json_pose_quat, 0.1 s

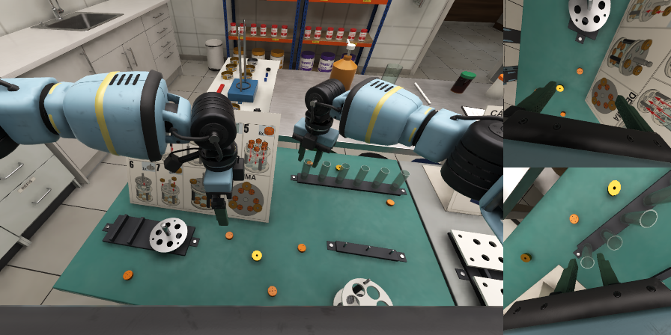R 591 -172 91, 0 0 -100, -58 -81 0, 37. L 411 59 150, 0 -1 -100, 100 -1 0, 110. Base. Head 0 47. Camera 121 0 561, 68 0 -73, 0 -100 0
{"right": {"position": [0.591, -0.172, 0.091], "rotation": [0.001, 0.952, -0.307, 0.001], "gripper": 0.037}, "left": {"position": [0.411, 0.059, 0.150], "rotation": [0.004, 0.711, 0.703, -0.002], "gripper": 0.110}, "base": [0.000, 0.000, 0.000], "head": [0.001, 0.821]}

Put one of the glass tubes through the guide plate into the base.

{"right": {"position": [0.590, -0.173, 0.091]}}
